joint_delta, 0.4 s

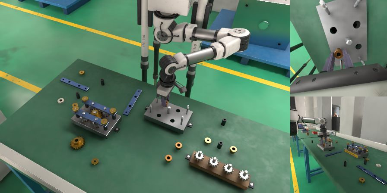R joints -85 98 85 136 81 87 49, 560 93 61, 0 0 -100, 99 -16 0, 26. Torso joints 621. Base. Camera 1297 241 887, -65 -22 -73, -31 95 -1

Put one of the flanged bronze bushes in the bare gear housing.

R502490528503528488497490
